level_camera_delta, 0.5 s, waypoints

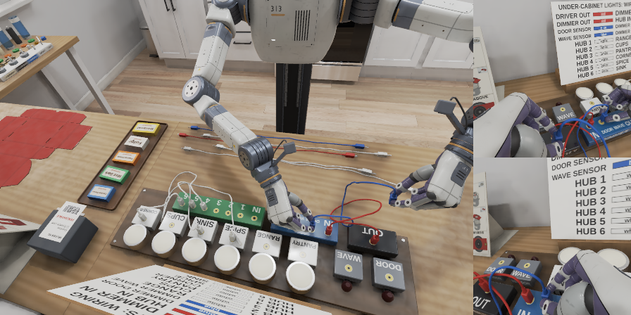R 113 614 294, 72 67 -20, -27 -1 -96, 2, tips 16 35 124, 16 58 125, 6 45 62, -10 43 56, -22 42 51. L 293 524 300, -55 82 16, 28 0 96, 1, tips 15 -36 124, 16 -58 125, 6 -45 62, -10 -43 55, -22 -42 51. Base. Camera 1485, -9 75 65, 99 12 0

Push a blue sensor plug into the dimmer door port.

R501508499500500500498t502523491i504477490m500499500r500500500l500500500 L500500500500500500499t502483494i503517493r500500500l500500500 B500500500
